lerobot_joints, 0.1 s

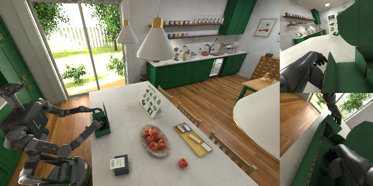R joints 56 18 -53 69 73 -66 -51, 559 -36 19, 15 0 -99, 14 99 2, 30, tips 15 24 124, 21 70 125, 4 70 126, -13 70 121, -28 72 109. L joints 16 28 -22 106 0 -57 67, 554 225 27, 47 -28 -84, -83 -46 -31, 62, tips 15 -9 124, 21 -86 125, 4 -85 126, -12 -87 122, -27 -88 109. Torso joints 379. Base. Camera 658 -1024 1042, 29 80 -53, 94 -35 -1
{"right_j1.pos": 56.3, "right_j2.pos": 18.2, "right_j3.pos": -53.0, "right_j4.pos": 68.8, "right_j5.pos": 73.4, "right_j6.pos": -66.2, "right_j7.pos": -51.1, "right_grip.pos": 32, "right_thumb_x.pos": 14.7, "right_thumb_y.pos": 24.3, "right_thumb_z.pos": 124.5, "right_index_x.pos": 21.3, "right_index_y.pos": 69.7, "right_index_z.pos": 125.5, "right_middle_x.pos": 3.5, "right_middle_y.pos": 69.7, "right_middle_z.pos": 125.5, "right_ring_x.pos": -12.7, "right_ring_y.pos": 70.1, "right_ring_z.pos": 121.5, "right_little_x.pos": -27.6, "right_little_y.pos": 72.3, "right_little_z.pos": 108.9, "left_j1.pos": 16.0, "left_j2.pos": 27.9, "left_j3.pos": -21.5, "left_j4.pos": 106.3, "left_j5.pos": -0.1, "left_j6.pos": -56.8, "left_j7.pos": 67.2, "left_grip.pos": 64, "left_thumb_x.pos": 14.5, "left_thumb_y.pos": -8.7, "left_thumb_z.pos": 124.4, "left_index_x.pos": 20.8, "left_index_y.pos": -85.8, "left_index_z.pos": 125.5, "left_middle_x.pos": 3.7, "left_middle_y.pos": -85.3, "left_middle_z.pos": 125.6, "left_ring_x.pos": -12.1, "left_ring_y.pos": -86.7, "left_ring_z.pos": 121.6, "left_little_x.pos": -27.2, "left_little_y.pos": -88.2, "left_little_z.pos": 109.1, "t1.pos": 379.4, "forward.pos": 0.0, "left.pos": 0.0, "turn_left.pos": 0.0}

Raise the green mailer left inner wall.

{"right_j1.pos": 55.8, "right_j2.pos": 18.0, "right_j3.pos": -53.5, "right_j4.pos": 68.0, "right_j5.pos": 73.1, "right_j6.pos": -66.2, "right_j7.pos": -51.5, "right_grip.pos": 37, "right_thumb_x.pos": 15.6, "right_thumb_y.pos": 21.4, "right_thumb_z.pos": 125.1, "right_index_x.pos": 21.7, "right_index_y.pos": 73.4, "right_index_z.pos": 126.4, "right_middle_x.pos": 3.5, "right_middle_y.pos": 69.7, "right_middle_z.pos": 125.0, "right_ring_x.pos": -12.7, "right_ring_y.pos": 70.2, "right_ring_z.pos": 121.4, "right_little_x.pos": -27.9, "right_little_y.pos": 71.7, "right_little_z.pos": 108.9, "left_j1.pos": 16.9, "left_j2.pos": 26.9, "left_j3.pos": -22.1, "left_j4.pos": 106.7, "left_j5.pos": -0.7, "left_j6.pos": -58.4, "left_j7.pos": 67.1, "left_grip.pos": 65, "left_thumb_x.pos": 15.1, "left_thumb_y.pos": -8.0, "left_thumb_z.pos": 124.4, "left_index_x.pos": 20.8, "left_index_y.pos": -86.3, "left_index_z.pos": 125.5, "left_middle_x.pos": 3.7, "left_middle_y.pos": -85.9, "left_middle_z.pos": 125.7, "left_ring_x.pos": -12.1, "left_ring_y.pos": -87.1, "left_ring_z.pos": 121.6, "left_little_x.pos": -27.5, "left_little_y.pos": -88.7, "left_little_z.pos": 109.2, "t1.pos": 379.1, "forward.pos": 0.0, "left.pos": 0.0, "turn_left.pos": 0.0}
